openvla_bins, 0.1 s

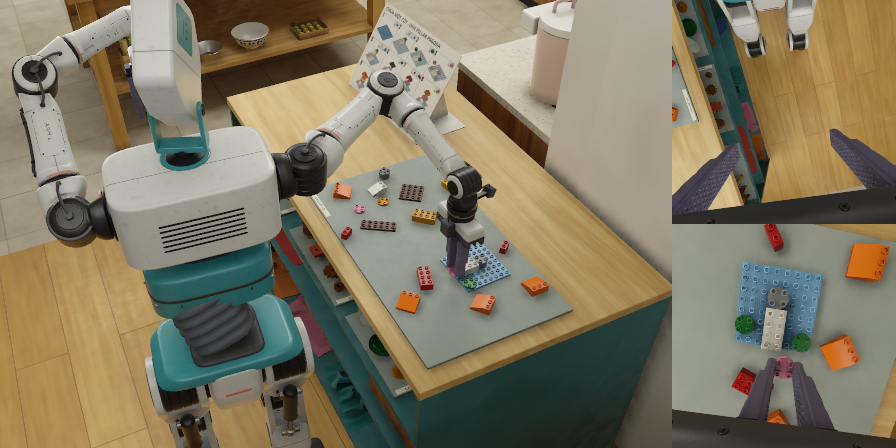R 291 103 1812, 3 75 66, 45 58 -68, 24. L -411 -288 1834, 3 74 67, -95 23 -22, 128. Base. Camera 2165, -3 -75 -67

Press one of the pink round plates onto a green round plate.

131 115 140 128 128 128 1 128 128 128 128 128 128 255 128 128 128
